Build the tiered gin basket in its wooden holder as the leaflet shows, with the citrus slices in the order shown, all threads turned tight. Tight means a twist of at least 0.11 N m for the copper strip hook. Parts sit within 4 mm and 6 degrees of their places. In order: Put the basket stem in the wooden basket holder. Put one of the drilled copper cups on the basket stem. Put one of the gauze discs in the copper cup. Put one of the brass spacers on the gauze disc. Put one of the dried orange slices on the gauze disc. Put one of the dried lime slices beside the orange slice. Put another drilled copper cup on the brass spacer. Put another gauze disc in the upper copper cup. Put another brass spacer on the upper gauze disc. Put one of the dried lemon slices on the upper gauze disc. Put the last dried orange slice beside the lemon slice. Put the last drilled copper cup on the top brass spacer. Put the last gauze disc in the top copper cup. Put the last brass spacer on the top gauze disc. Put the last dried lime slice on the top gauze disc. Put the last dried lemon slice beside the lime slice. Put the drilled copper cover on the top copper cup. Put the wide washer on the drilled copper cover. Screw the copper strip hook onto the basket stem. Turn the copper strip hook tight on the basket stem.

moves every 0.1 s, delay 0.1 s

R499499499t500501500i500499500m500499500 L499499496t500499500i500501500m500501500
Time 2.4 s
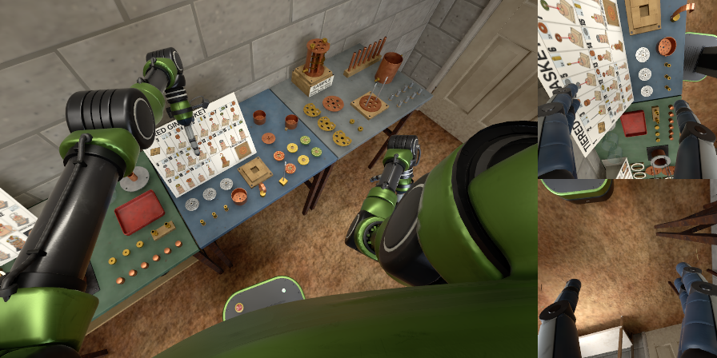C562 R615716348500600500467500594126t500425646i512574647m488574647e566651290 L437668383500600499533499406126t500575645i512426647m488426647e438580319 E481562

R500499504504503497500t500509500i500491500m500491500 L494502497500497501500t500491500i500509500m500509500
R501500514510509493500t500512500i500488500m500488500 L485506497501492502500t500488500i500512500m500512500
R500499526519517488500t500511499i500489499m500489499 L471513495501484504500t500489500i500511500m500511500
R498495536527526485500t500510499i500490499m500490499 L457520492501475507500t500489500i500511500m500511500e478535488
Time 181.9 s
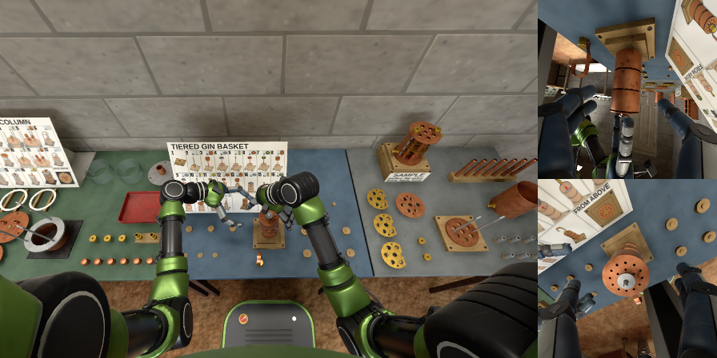C558 R504685330497600499591502458126t500425646i512574647m488574647e557657249 L482693338581550471533501594085t500552646i512450647m488450647e447657253 E500558

Re503473494 Le499472504
Re503473495 Le499472505
R500499499e502473496 Le499472506
Re502473496 Le499473506
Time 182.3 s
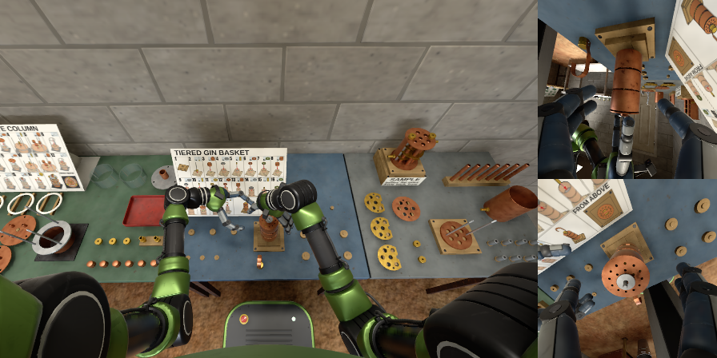C558 R504693330497600499591502458126t500425646i512574647m488574647e558656247 L482701338581550471533501594085t500552646i512450647m488450647e446656254 E500558

Re501476497 Le499475506
Re501479498 Le499478506
R501499498e501483498 Le499482505
Re500487499 Le499486504
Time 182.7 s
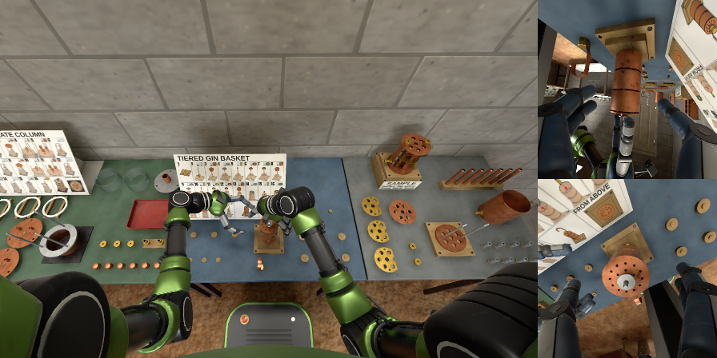C558 R504701330497600499591502458126t500425646i512574647m488574647e558657246 L482710338581550471533501594085t500552646i512450647m488450647e446656256 E500558

R501498499 L500498499
hold
R500499499
hold
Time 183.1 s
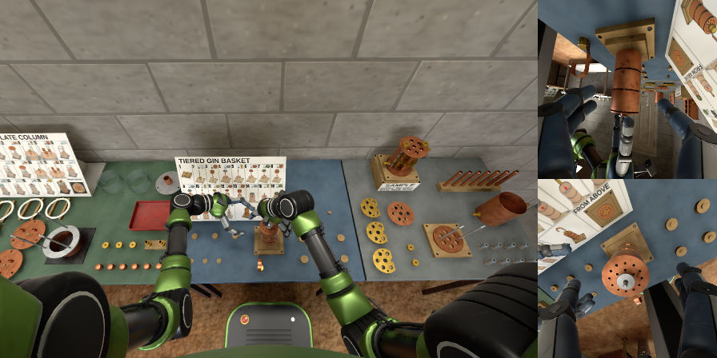C558 R504705330497600499591503458126t500425646i512574647m488574647e559658245 L482713338581550471533501594085t500552646i512450647m488450647e446657257 E500558

hold
R500491497500497500500t500505500i500495500m500495500
R501485494501494501500t500512500i500488500m500488500
R501485490503488502500t500511500m500488500
R501491484505483503500t500510499i500490499m500489499
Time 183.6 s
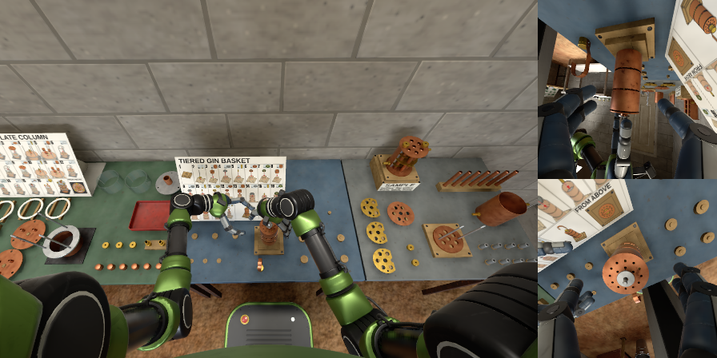C558 R504703330497600499592503461120t500431646i512568647m488568647e559657245 L482713338581551471533501594085t500552646i512450647m488450647e446657257 E500558

R501496481507479504500t500511500i500490500m500489500
R501498479507477504500t500511500i500489500m500488500
R501499479507476504500t500512500i500488500m500488500
R501500479507475504500t500511500i500489500m500488500
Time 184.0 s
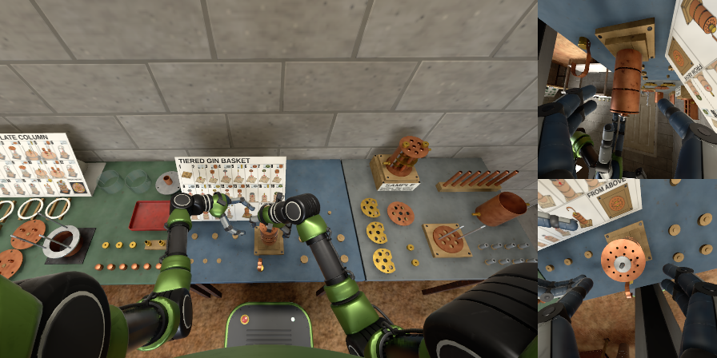C558 R504701325492600505598508481092t500445646i512554647m488553647e561657240 L482713338581551471533501594085t500552646i512450647m488450647e446657257 E500558

R500501480507475504500t500511500i500489500m500488500
R500502480507476504500t500511500i500488500m500489500
R500503480507476504500t500510500i500490500m500495500
R500505480507476504500t500505500i500495500m500496500
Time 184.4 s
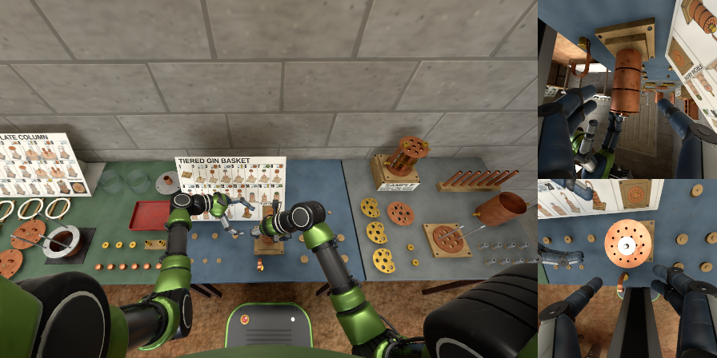C558 R504701318486599510599513510064t500458646i512541647m488539647e563657235 L482713338581551471533501594085t500552646i512450647m488450647e446657257 E500558

R499506481507475504500
R498507481507476504500t500505499i500496499m500494499
R498508481507476504500t500502500i500498500m500499500
R498508481507476504500t500501500i500499500
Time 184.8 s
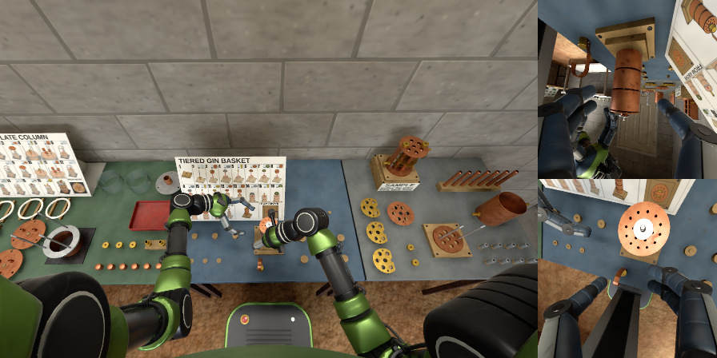C558 R503703312479597513591515538053t500464646i512535647m488534646e564656232 L482713338581551471533501594085t500552646i512450647m488450647e446657258 E500558

R499507481507475504500t500499500i500501500
R499507481507475504500t500499500
R498508483507475504500
R498510485507476504500
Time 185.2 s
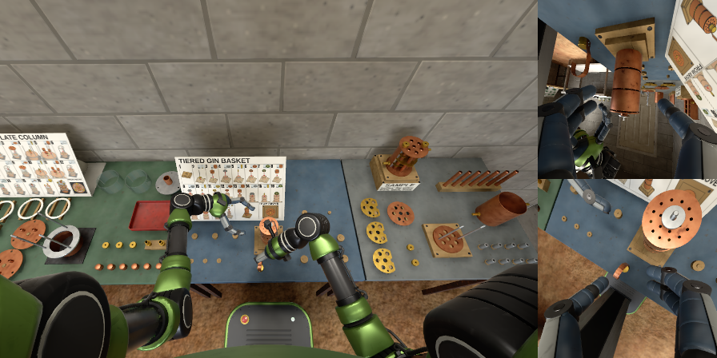C558 R502706307470594514577515562052t500465646i512534647m488534647e565656229 L482713338581551471533501594085t500552646i512450647m488450647e446657258 E500558

R496511488506476504500
R495513492506476504500
R494515495507476504500
R493516497507476504500
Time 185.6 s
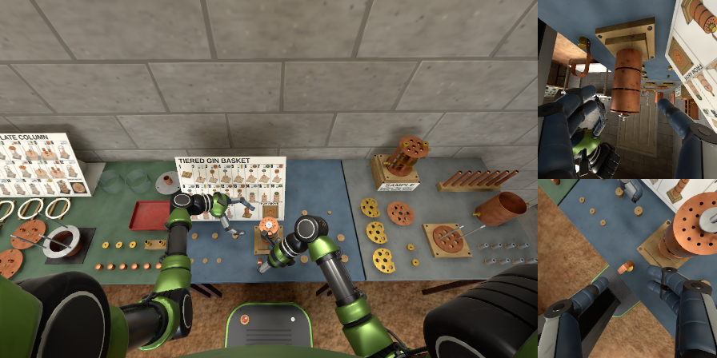C558 R501709303462592512556512582052t500465646i512534646m488534647e565656230 L482713338581551471533501594085t500552646i512450647m488450647e446657258 E500558

R492516499507475504500
R492516499507475504500
R492517499507476504500
R492516499507478503500
